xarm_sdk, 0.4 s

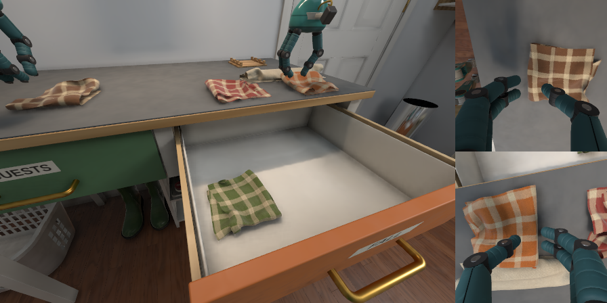R 593 -364 223, 1 0 -100, 12 99 0, 30, tips 0 -24 146, 12 23 146, -12 23 146. L 628 245 255, 1 0 -100, 100 -4 1, 30, tips 0 24 145, 12 -23 147, -12 -23 147. Base. Head -18 38. Camera 181 -27 323, 75 -24 -62, -31 -95 0
right.set_servo_cartesian([593.1, -363.7, 223.0, -180.0, 0.4, 173.1])
right.set_gripper_position(200)
right.move_thumb(0.0, -24.3, 145.7)
right.move_index(11.5, 22.6, 146.4)
right.move_middle(-11.5, 22.5, 146.4)
left.set_servo_cartesian([627.8, 244.7, 254.9, 179.7, 0.2, 87.7])
left.set_gripper_position(205)
left.move_thumb(0.0, 24.2, 145.5)
left.move_index(11.5, -23.4, 146.9)
left.move_middle(-11.5, -23.3, 146.9)
base.move(0.0, 0.0, 0.0)
head.move(-18.1, 38.0)

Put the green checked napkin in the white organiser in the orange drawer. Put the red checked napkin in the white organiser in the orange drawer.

right.set_servo_cartesian([593.0, -363.6, 223.3, -180.0, 0.4, 173.1])
right.set_gripper_position(203)
right.move_thumb(0.0, -24.6, 145.7)
right.move_index(11.5, 23.0, 146.5)
right.move_middle(-11.5, 22.9, 146.4)
left.set_servo_cartesian([628.9, 244.6, 235.8, 179.7, 0.2, 87.7])
left.move_thumb(0.0, 24.6, 145.3)
left.move_index(11.5, -23.3, 146.9)
left.move_middle(-11.5, -23.2, 147.0)
